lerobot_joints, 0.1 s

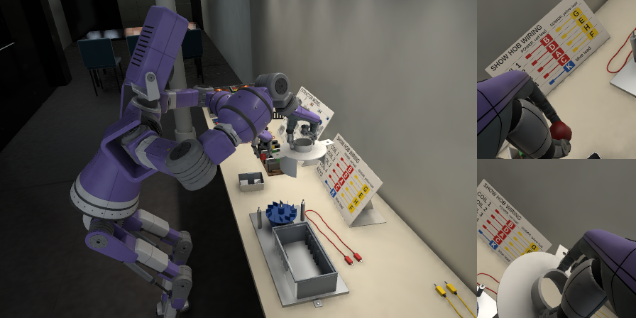R joints 142 67 -87 98 88 -79 23, 540 -316 412, 1 0 -100, 99 16 1, 33, tips 15 14 124, 15 80 125, 7 45 63, -10 43 56. L joints 102 41 -81 117 46 -74 62, 514 58 176, 0 -1 -100, -96 29 0, 12, tips 15 -28 124, 15 -64 125, 7 -45 63, -10 -43 56. Torso joints 403. Base. Camera 196 -1168 883, 15 86 -49, 98 -20 -6
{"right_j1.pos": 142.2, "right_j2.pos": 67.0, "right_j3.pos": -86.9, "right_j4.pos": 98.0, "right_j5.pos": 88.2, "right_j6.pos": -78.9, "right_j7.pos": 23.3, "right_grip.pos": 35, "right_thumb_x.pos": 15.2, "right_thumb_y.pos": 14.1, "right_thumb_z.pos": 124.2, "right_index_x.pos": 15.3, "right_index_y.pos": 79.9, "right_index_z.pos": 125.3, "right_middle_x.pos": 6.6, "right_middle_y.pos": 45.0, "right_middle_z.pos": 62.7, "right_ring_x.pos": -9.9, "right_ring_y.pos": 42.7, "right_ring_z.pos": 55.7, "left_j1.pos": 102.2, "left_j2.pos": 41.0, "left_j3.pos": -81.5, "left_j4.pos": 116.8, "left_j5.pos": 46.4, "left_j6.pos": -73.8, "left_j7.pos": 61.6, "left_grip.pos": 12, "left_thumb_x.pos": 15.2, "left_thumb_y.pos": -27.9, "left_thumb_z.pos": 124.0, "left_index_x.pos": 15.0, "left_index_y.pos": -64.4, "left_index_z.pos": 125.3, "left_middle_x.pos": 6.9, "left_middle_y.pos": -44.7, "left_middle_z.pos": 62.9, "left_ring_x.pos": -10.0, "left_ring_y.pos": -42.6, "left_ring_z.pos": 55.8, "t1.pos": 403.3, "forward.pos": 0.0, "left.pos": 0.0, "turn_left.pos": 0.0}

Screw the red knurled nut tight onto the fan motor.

{"right_j1.pos": 142.2, "right_j2.pos": 66.6, "right_j3.pos": -87.0, "right_j4.pos": 97.8, "right_j5.pos": 88.1, "right_j6.pos": -79.0, "right_j7.pos": 23.4, "right_grip.pos": 19, "right_thumb_x.pos": 16.5, "right_thumb_y.pos": 32.1, "right_thumb_z.pos": 121.2, "right_index_x.pos": 17.2, "right_index_y.pos": 62.0, "right_index_z.pos": 122.5, "right_middle_x.pos": 6.6, "right_middle_y.pos": 45.0, "right_middle_z.pos": 62.7, "right_ring_x.pos": -9.9, "right_ring_y.pos": 42.7, "right_ring_z.pos": 55.7, "left_j1.pos": 102.1, "left_j2.pos": 41.2, "left_j3.pos": -81.4, "left_j4.pos": 116.6, "left_j5.pos": 46.5, "left_j6.pos": -73.4, "left_j7.pos": 61.3, "left_grip.pos": 0, "left_thumb_x.pos": 16.4, "left_thumb_y.pos": -43.9, "left_thumb_z.pos": 119.5, "left_index_x.pos": 17.2, "left_index_y.pos": -47.9, "left_index_z.pos": 120.3, "left_middle_x.pos": 6.9, "left_middle_y.pos": -44.7, "left_middle_z.pos": 62.8, "left_ring_x.pos": -9.9, "left_ring_y.pos": -42.6, "left_ring_z.pos": 55.7, "t1.pos": 403.3, "forward.pos": -4.2, "left.pos": -4.3, "turn_left.pos": -0.5}
